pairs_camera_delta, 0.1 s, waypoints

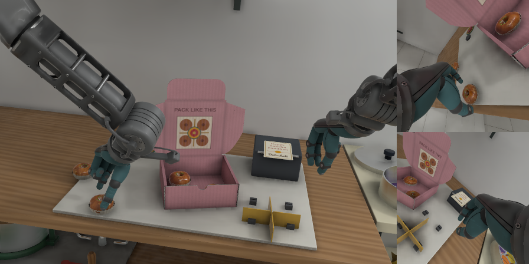R 254 68 846, -12 88 46, -16 -48 86, 16, tips 15 31 124, 24 62 125, 6 62 125, -10 40 66. L -203 130 845, -42 88 23, 32 38 -87, 44, tips 15 -6 124, 15 -87 125, 6 -43 74, -10 -40 66. Base. Camera 497, 5 -92 -38

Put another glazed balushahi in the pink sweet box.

R: position x=-1 y=+0 z=+0 thumb thumb_x=+0 thumb_y=+0 thumb_z=+0 index index_x=+0 index_y=+0 index_z=+0 middle middle_x=+0 middle_y=+0 middle_z=+0 ring ring_x=+0 ring_y=+0 ring_z=-1 | L: position x=+0 y=+5 z=+2 grip=+1 thumb thumb_x=+0 thumb_y=+0 thumb_z=+0 index index_x=+0 index_y=+0 index_z=+0 middle middle_x=+0 middle_y=+0 middle_z=+0 ring ring_x=+0 ring_y=+0 ring_z=-1 | base forward=+0 left=+0 turn_left=+0.1
